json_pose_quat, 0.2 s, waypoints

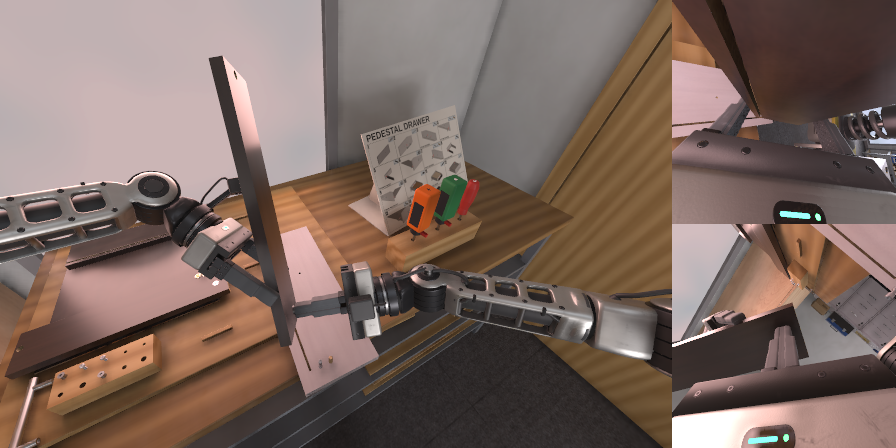R 354 24 154, -1 99 -14, -59 -12 -80, 0. L 373 62 209, -36 -75 -55, -87 5 50, 87. Base. Camera 124 -8 540, 75 -8 -66, -10 -99 0
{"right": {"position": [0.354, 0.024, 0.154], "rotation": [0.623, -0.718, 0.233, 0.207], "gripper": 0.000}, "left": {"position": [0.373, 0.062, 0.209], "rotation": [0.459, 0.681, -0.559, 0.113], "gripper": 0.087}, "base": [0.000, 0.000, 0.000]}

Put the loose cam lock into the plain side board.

{"right": {"position": [0.355, 0.028, 0.154], "rotation": [0.622, -0.718, 0.232, 0.208]}, "left": {"position": [0.373, 0.061, 0.210], "rotation": [0.459, 0.680, -0.559, 0.116], "gripper": 0.066}}
